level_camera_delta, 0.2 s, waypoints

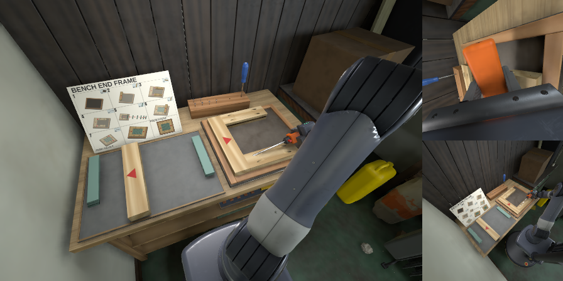R 371 579 540, -6 68 73, 41 69 -60, 42. Base. Head -20 49. Camera 680, 0 75 66, 100 0 0

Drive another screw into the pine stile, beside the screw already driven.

R492503497499499500490 E501499
